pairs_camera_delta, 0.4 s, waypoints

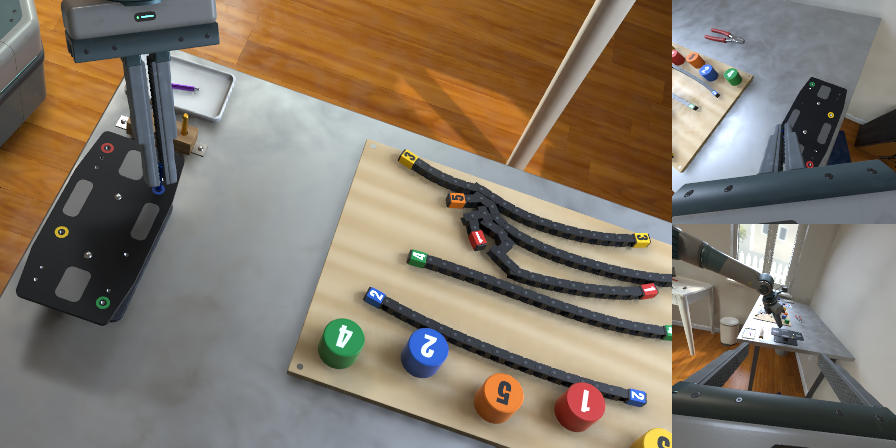R -569 -329 796, 79 58 18, -35 68 -65, 128. L -169 -52 907, 4 90 43, -93 19 -32, 5. Camera 839, 19 -52 -83

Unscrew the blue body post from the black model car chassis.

R: position x=+0 y=+0 z=+0 rotation rx=-0.1 ry=+0.0 rz=+0.0 | L: position x=+0 y=+0 z=-2 rotation rx=+3.6 ry=-11.7 rz=-18.2 grip=-5
